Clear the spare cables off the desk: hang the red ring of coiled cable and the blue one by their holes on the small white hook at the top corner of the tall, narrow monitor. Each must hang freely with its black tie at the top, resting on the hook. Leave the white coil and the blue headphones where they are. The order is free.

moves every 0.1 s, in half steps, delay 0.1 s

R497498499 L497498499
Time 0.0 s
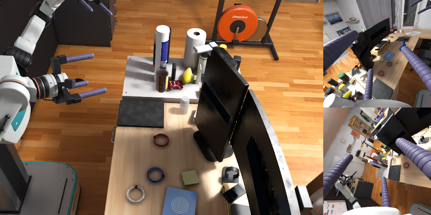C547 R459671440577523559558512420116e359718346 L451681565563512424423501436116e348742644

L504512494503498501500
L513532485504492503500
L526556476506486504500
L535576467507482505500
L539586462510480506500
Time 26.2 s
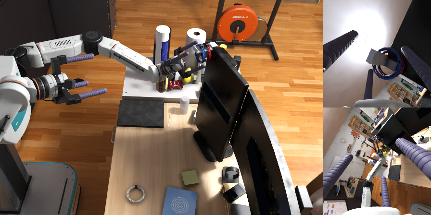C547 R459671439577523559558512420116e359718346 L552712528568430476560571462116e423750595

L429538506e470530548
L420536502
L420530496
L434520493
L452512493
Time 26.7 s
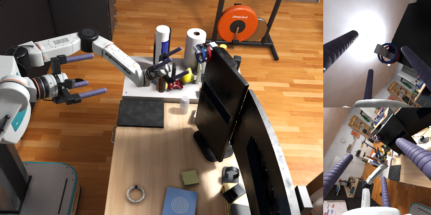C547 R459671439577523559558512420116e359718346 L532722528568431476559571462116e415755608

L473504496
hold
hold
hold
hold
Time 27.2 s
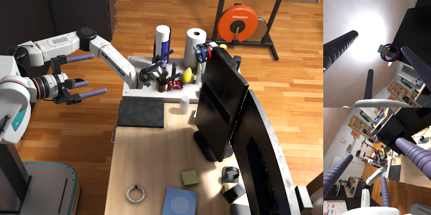C547 R459671439577523559558512420116e359718346 L528723527568430476560571462116e414756610

hold
hold
hold
hold
hold
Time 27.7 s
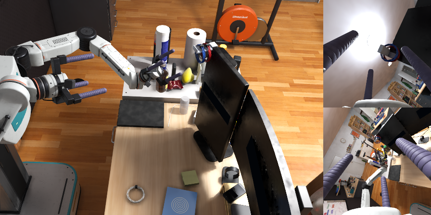C547 R459671439577523559558512420116e359718346 L528723527567430476560571462116e414756610

hold
hold
hold
hold
hold
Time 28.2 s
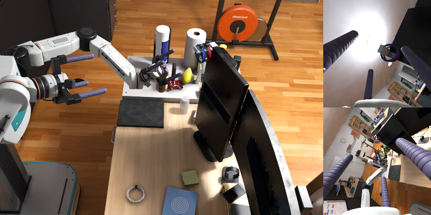C547 R459671439577523559558512420116e359718346 L528723527568430476560571462116e414756610

done
